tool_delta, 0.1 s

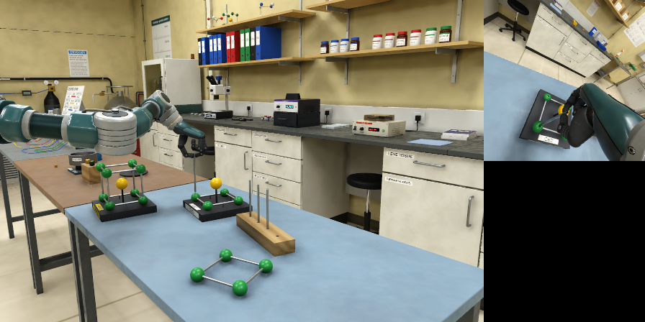R -162 246 1269, 6 100 2, 95 -6 29, 0, tips 17 37 106, 19 53 108, 6 45 63, -10 43 56, -22 42 51. Base. Camera 421, 0 20 98, 100 2 0

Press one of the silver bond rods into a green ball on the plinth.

R500499504500500500501t500504498i501496498m500500500r500499500l500500500 B500500500
